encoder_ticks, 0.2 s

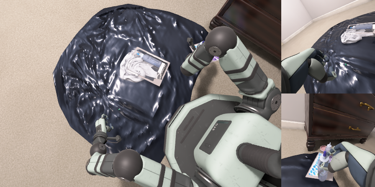R joints 124 4 12 125 65 -10 146, 358 -396 191, 36 -47 -81, -71 -69 9, 14, tips 13 21 104, 13 57 105, 5 38 53, -8 36 47. L joints 117 3 -33 94 -63 3 -18, 519 224 171, -15 -31 -94, -91 42 0, 11, tips 15 -23 91, 14 -56 92, 6 -37 62, -9 -34 56. Torso joints 8. Camera 393 101 1122, 9 -10 -99, -81 -59 -1
3455,2097,2180,3475,2785,1933,3704,14,13,21,104,13,57,105,5,38,53,-8,36,47,3383,2085,1675,3122,1329,2077,1845,11,15,-23,91,14,-56,92,6,-37,62,-9,-34,56,8

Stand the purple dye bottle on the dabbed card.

3410,2137,2146,3451,2783,1942,3780,0,13,29,102,14,50,103,5,37,54,-8,36,47,3383,2085,1675,3123,1328,2076,1845,10,14,-23,91,14,-56,92,6,-37,62,-9,-34,56,8
